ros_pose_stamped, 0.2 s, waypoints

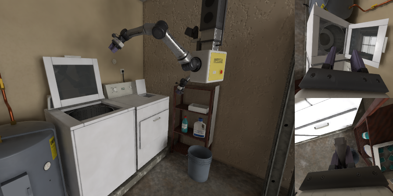R 486 -175 1099, 42 6 -91, 14 -99 0, 12. L 484 733 1597, 38 60 -70, 81 15 57, 42. Base. Camera -703 1233 1465, 78 -58 -24, -60 -80 0
right_pose: {position: {x: 0.4859, y: -0.1748, z: 1.0993}, orientation: {x: -0.974, y: -0.068, z: -0.215, w: 0.014}}
right_gripper: {position: 0.0116}
left_pose: {position: {x: 0.4842, y: 0.7332, z: 1.5973}, orientation: {x: -0.524, y: -0.759, z: -0.387, w: 0.014}}
left_gripper: {position: 0.0416}
base: {forward: 0.0000, left: 0.0000, turn_left: 0.000}

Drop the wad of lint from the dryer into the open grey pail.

right_pose: {position: {x: 0.4863, y: -0.1744, z: 1.0994}, orientation: {x: -0.974, y: -0.068, z: -0.216, w: 0.013}}
right_gripper: {position: 0.0087}
left_pose: {position: {x: 0.4844, y: 0.7334, z: 1.5976}, orientation: {x: -0.524, y: -0.758, z: -0.387, w: 0.014}}
base: {forward: -0.0611, left: -0.0138, turn_left: -0.006}
